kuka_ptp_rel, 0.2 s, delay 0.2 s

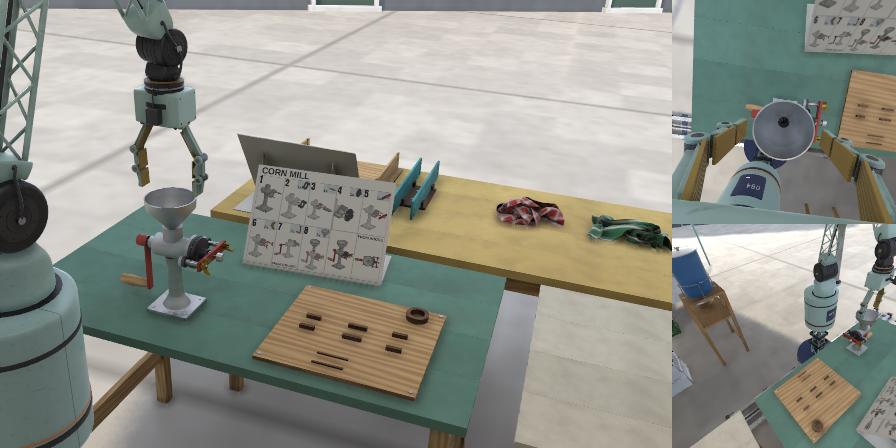R joints 13 12 138 0 30 -13, 472 -102 339, 0 0 -100, 0 -100 0, 138. Torso joints 219. Base. Camera -891 -975 1010, 86 28 -43, 33 -94 5

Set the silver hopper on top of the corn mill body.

PTP_REL {A1 -0.10, A2 -1.11, A3 -3.58, A4 -0.01, A5 4.68, A6 0.10}
